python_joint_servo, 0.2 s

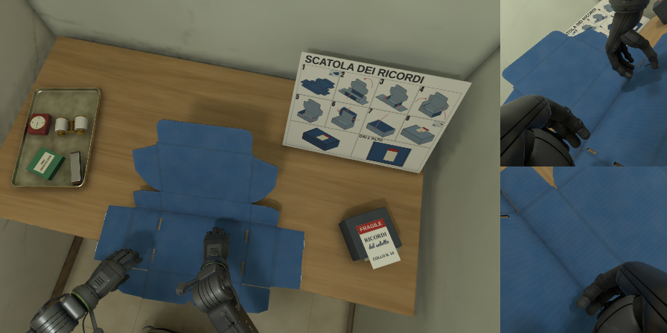R joints 40 30 -50 101 28 -68 32, 564 -88 824, 8 3 -100, 94 34 8, 45, tips 13 9 105, 18 66 105, 4 68 105, -10 67 102, -23 66 92. L joints 1 25 -25 133 8 -62 19, 454 95 856, 37 -15 -92, -85 34 -40, 47, tips 13 -10 105, 18 -70 106, 3 -70 105, -11 -70 102, -23 -72 92. Torso joints 681. Base. Camera 495 -219 1769, 32 10 -94, 27 -96 -1
right.servo_j([0.689, 0.522, -0.867, 1.766, 0.484, -1.187, 0.558])
right.gripper.move(0.045)
right.move_thumb(0.013, 0.009, 0.105)
right.move_index(0.018, 0.066, 0.105)
right.move_middle(0.004, 0.068, 0.105)
right.move_ring(-0.010, 0.067, 0.102)
right.move_little(-0.023, 0.066, 0.092)
left.servo_j([0.010, 0.438, -0.432, 2.321, 0.141, -1.075, 0.324])
left.gripper.move(0.047)
left.move_thumb(0.013, -0.010, 0.105)
left.move_index(0.018, -0.070, 0.106)
left.move_middle(0.003, -0.070, 0.105)
left.move_ring(-0.011, -0.070, 0.102)
left.move_little(-0.023, -0.072, 0.092)
torso.move(0.681)
base.move(0.000, 0.000, 0.000)

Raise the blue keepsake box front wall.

right.servo_j([0.744, 0.441, -0.883, 1.604, 0.505, -1.156, 0.510])
right.gripper.move(0.028)
right.move_thumb(0.013, 0.020, 0.105)
right.move_index(0.018, 0.060, 0.105)
right.move_middle(0.004, 0.060, 0.105)
right.move_ring(-0.010, 0.061, 0.102)
right.move_little(-0.023, 0.062, 0.091)
left.servo_j([-0.101, 0.356, -0.505, 2.330, -0.050, -0.943, 0.335])
left.gripper.move(0.042)
left.move_thumb(0.013, -0.019, 0.104)
left.move_index(0.018, -0.067, 0.105)
left.move_middle(0.003, -0.071, 0.105)
left.move_ring(-0.011, -0.069, 0.102)
left.move_little(-0.023, -0.070, 0.092)
